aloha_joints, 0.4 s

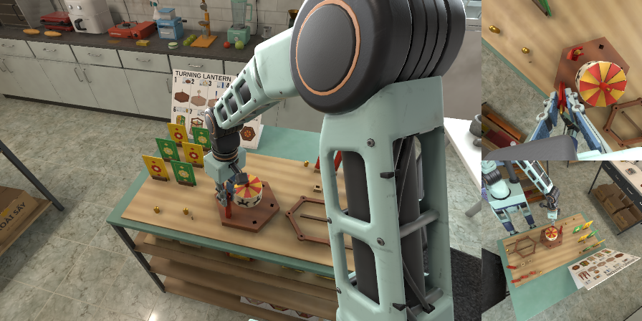R joints -29 30 12 108 -7 43 -16, 395 299 142, -1 2 -100, 87 -49 -2, 17. Torso joints 401. Base. Camera -1 155 720, 68 17 -71, 25 -97 0
[-0.510, 0.520, 0.202, 1.877, -0.115, 0.751, -0.285, 0.13, 0.401, 0.000, 0.000, 0.000]

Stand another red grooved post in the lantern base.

[-0.510, 0.520, 0.202, 1.877, -0.115, 0.750, -0.285, 0.26, 0.401, 0.000, 0.000, 0.000]
